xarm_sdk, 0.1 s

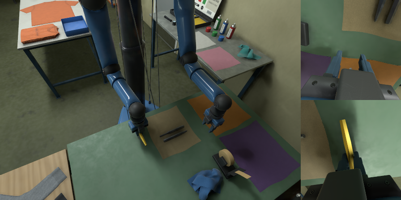R 432 -180 185, 0 0 -100, 7 -100 -1, 17. L 579 181 229, 0 1 -100, -100 -1 0, 46. Base. Camera 834 -309 1007, -56 27 -78, 42 91 2
right.set_servo_cartesian([431.9, -180.5, 185.1, -179.7, 0.2, 4.0])
right.set_gripper_position(157)
left.set_servo_cartesian([579.1, 181.2, 229.0, 179.9, 0.3, -89.3])
left.set_gripper_position(416)
base.move(0.0, 0.0, 0.0)

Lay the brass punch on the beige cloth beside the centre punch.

right.set_servo_cartesian([437.0, -173.0, 206.8, -179.7, 0.2, 7.5])
right.set_gripper_position(3)
left.set_servo_cartesian([578.7, 181.1, 229.5, 179.9, 0.3, -89.3])
base.move(0.0, -0.1, 0.0)
